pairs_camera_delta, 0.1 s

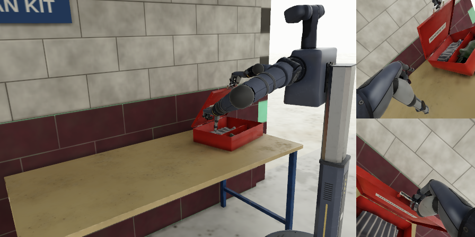R 372 -229 1986, -32 76 57, -65 -61 46, 0, tips 16 40 124, 22 51 126, 4 49 124, -13 52 121, -27 54 109. L 188 24 1624, -9 77 63, 29 63 -72, 72, tips 15 12 123, 15 -105 124, 7 -44 74, -10 -40 67, -21 -39 60. Base. Camera 697, -4 -97 -25

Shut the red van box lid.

R: position x=+20 y=+19 z=-14 rotation rx=-0.7 ry=+0.1 rz=-0.3 thumb thumb_x=+1 thumb_y=+16 thumb_z=-6 index index_x=-2 index_y=-11 index_z=-5 middle middle_x=+0 middle_y=-1 middle_z=+0 ring ring_x=+0 ring_y=-1 ring_z=-1 little little_x=-1 little_y=-1 little_z=+0 | L: position x=+1 y=+0 z=-2 rotation rx=+0.1 ry=+0.0 rz=+0.1 grip=-1 thumb thumb_x=+0 thumb_y=-1 thumb_z=+0 index index_x=+0 index_y=+0 index_z=+0 middle middle_x=+0 middle_y=+0 middle_z=+0 ring ring_x=+0 ring_y=+0 ring_z=+0 little little_x=+0 little_y=+0 little_z=+0 | base forward=+0 left=+0 turn_left=+0.0
